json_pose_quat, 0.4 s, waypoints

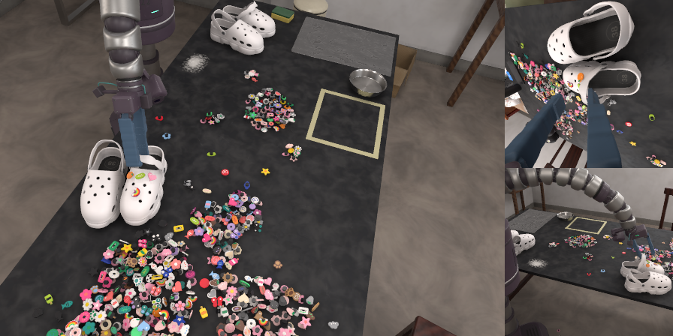R 796 -234 897, 43 -10 -90, -76 49 -42, 55. Camera 1535 -353 1733, -53 35 -77, 46 88 9
{"arm": {"position": [0.796, -0.234, 0.897], "rotation": [0.167, -0.480, 0.847, -0.155], "gripper": 0.055}}

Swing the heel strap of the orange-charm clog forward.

{"arm": {"position": [0.824, -0.249, 0.882], "rotation": [0.141, -0.479, 0.855, -0.138]}}
